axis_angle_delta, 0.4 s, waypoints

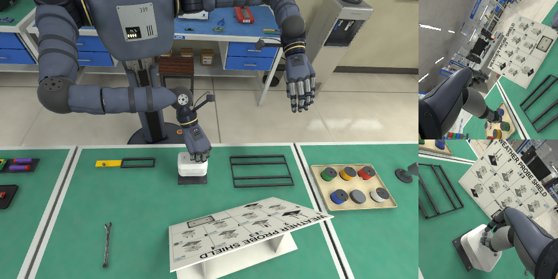R 572 47 155, 0 0 -100, 99 13 0, 6, tips 16 32 125, 16 60 126, 6 44 77, -9 40 68, -21 39 62. L 610 347 347, 42 10 -90, -77 56 -30, 92, tips 15 6 124, 21 -101 125, 4 -100 126, -12 -101 122, -27 -97 106. Camera 901 -137 763, -50 32 -80, 45 89 8

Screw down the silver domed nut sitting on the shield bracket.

right position: 0.0 0.0 0.0; gripper: 0.0; thumb: -1.0 0.8 -0.1; index: 1.0 -0.7 -0.1; middle: 0.0 0.0 -0.1; ring: 0.0 0.0 -0.1; little: 0.0 0.0 0.0
left position: 0.0 0.0 0.0; rotation: 0.34 0.58 -0.74 0.3; gripper: 9.1; thumb: 0.0 0.0 0.0; index: 0.0 0.0 0.0; middle: 0.0 0.0 0.0; ring: 0.0 0.0 0.0; little: -0.1 -0.3 -0.1
